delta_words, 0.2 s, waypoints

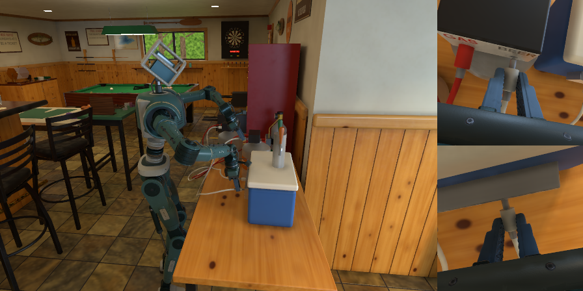R 91 684 1190, 22 97 -2, -14 1 -99, 17. L 143 536 1533, 52 85 -8, -15 0 -99, 18. Base. Camera 1605, 0 36 93, 100 1 0

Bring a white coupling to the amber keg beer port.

R right 4 near 1 tipaway 0 close 17 L right 5 near 1 tipaway 0 close 18 B500500500
